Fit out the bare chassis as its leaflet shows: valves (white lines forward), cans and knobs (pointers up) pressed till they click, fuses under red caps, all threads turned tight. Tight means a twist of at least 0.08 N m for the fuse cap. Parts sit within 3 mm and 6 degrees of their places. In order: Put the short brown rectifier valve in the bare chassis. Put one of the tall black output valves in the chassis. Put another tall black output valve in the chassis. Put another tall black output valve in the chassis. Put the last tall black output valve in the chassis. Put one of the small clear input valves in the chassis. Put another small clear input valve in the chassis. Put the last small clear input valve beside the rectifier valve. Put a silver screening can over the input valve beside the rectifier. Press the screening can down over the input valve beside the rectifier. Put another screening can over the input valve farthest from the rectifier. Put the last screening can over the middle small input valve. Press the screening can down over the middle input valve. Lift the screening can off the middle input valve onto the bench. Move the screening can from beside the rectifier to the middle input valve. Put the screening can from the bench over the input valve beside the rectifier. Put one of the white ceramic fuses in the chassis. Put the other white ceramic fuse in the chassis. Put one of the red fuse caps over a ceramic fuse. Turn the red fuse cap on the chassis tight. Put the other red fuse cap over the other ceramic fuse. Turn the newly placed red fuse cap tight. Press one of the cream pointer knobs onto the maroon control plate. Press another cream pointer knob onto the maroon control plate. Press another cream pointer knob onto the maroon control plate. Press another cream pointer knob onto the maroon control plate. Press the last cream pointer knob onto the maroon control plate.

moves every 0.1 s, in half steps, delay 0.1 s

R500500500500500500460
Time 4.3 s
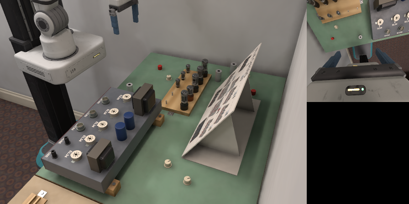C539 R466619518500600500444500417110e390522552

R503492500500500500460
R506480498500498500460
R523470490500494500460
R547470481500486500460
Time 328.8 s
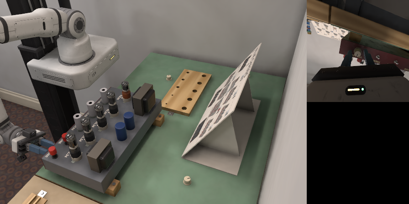C539 R403682421590499457540539583036e357591459

R491452512499486510500
R508426509496476517500
R522408505494468520500
R541404494486462523500
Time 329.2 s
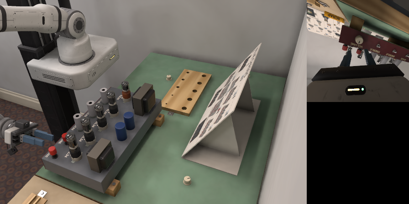C539 R404668423596508472522544587040e361575465

R555410483480458521500
R567420475478458521500
R574426471475460520500
R580432470474462518500
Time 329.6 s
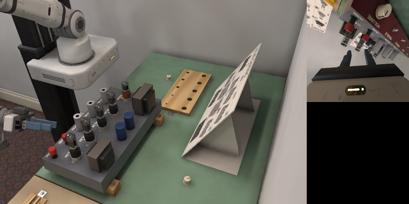C539 R417650419598522499488558580040e377561467

R584440469473464517500
R589448469470466516500
R592454470470468516500
R596466469468468517500
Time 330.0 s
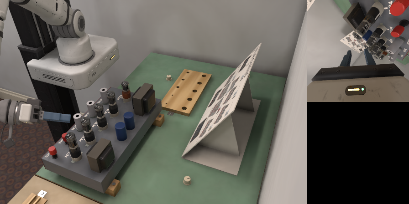C539 R436639412592536517461570560040e392555468

R601478469467468518500
R603492470467470518500
R604506471467470518500
R603522472466470521500
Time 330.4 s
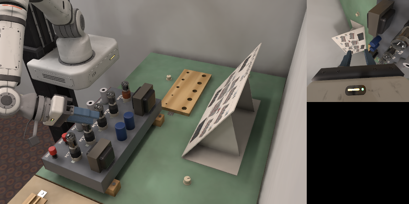C539 R457637406580553527441574531040e406555467

R601534473464468522500
R597544478465468524500
R595552482465466524500
R591558484465462524500
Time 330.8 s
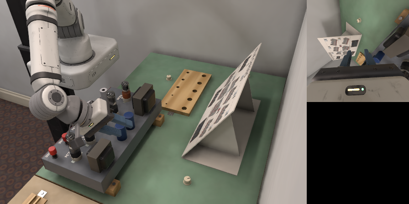C539 R478646401563572529425566496040e422561464

R590562487465460526500
R587568489465458526500
R585570493466458528500
R577576492466456528500
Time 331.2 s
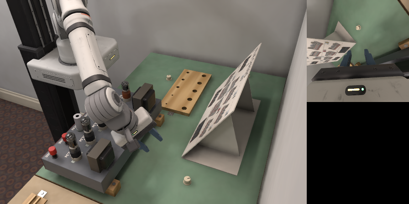C539 R496660399539589524422545458040e439572462

R573580493467454530500
R567584491467452530500
R561586488468454532500
R548576490472460527500
